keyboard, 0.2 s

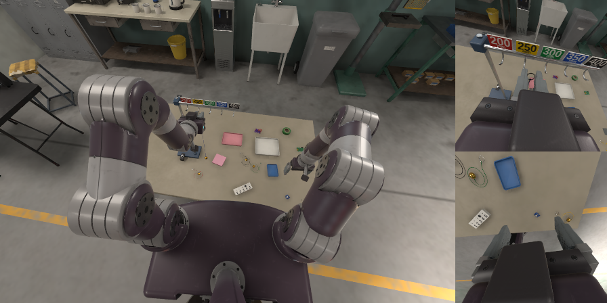R 359 813 357, 0 100 0, 100 0 -6, 94. L -124 535 504, 14 42 90, 99 -1 -15, 17. Base. Camera 1793, 0 86 51, 100 0 0

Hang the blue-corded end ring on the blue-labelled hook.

L> d18 s3 x6
